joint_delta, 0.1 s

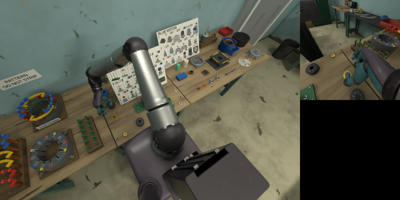R joints 8 70 41 76 -9 82 -88, 420 170 121, -42 -32 -85, -60 80 0, 31, tips 16 15 107, 16 79 108, 6 43 75, -10 40 66, -21 39 59. Torso joints 725. Base. Head -31 60. Camera 0 121 833, 43 -25 -87, -51 -86 0

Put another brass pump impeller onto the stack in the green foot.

R452568480451446502444501t500500500i500500500m500500500r500500500l500500500
